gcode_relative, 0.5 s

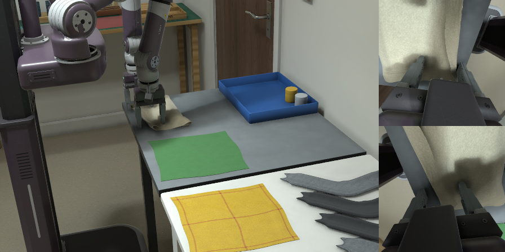R 272 -70 14, -1 7 -100, 100 0 -1, 70. L 261 80 14, 0 -8 -100, -100 0 0, 71. Base. Camera 21 -1671 766, 21 88 -43, 97 -25 -5

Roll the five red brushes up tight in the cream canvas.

T1 G91 G1 X7.6 Y0.3 Z0.1 A0.0 B0.0 C0.0 S58.2
T2 G91 G1 X6.9 Y0.4 Z0.1 A0.1 B-0.3 C0.0 S58.9
